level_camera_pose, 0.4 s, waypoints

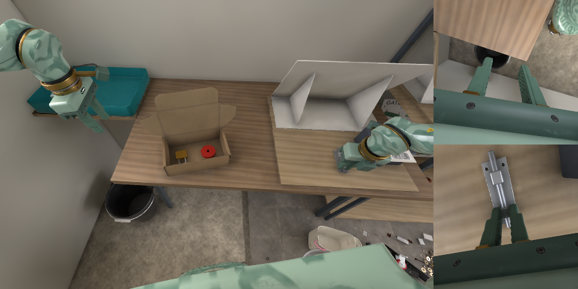R 434 555 308, 3 99 16, 99 -1 -15, 13. L -323 385 352, 10 100 2, 4 2 -100, 40. Base. Head -9 54. Camera 585, 0 81 58, 100 0 0
R609639327503599516599499485013 L419596338510600502504502400040 B500500500 E500500

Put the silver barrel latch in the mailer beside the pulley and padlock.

R609632327503599517599499484000 L419596338509600502504502400040
